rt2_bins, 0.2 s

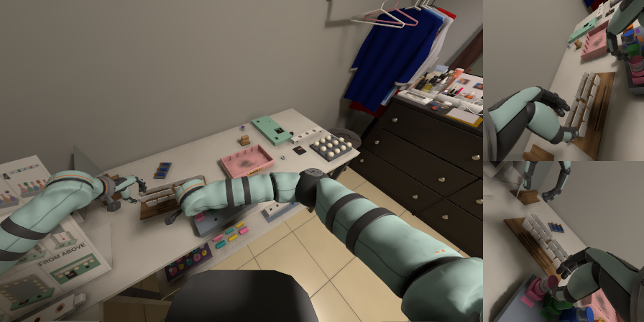R 377 174 142, 0 0 -100, 89 46 0, 22, tips 13 22 105, 20 56 106, 6 57 106. L 383 359 183, 0 0 -100, -98 17 0, 30, tips 12 -18 105, 20 -61 106, 5 -60 105. Base. Head 0 45. Camera 94 3 672, 68 0 -74, 0 -100 0

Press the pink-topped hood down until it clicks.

0 128 128 128 128 128 128 214 128 130 128 128 125 128 128 125 128 128 128 128 128 128 128 161 128 128 128 128 128 128 128 128 128 128 128 128 128 128
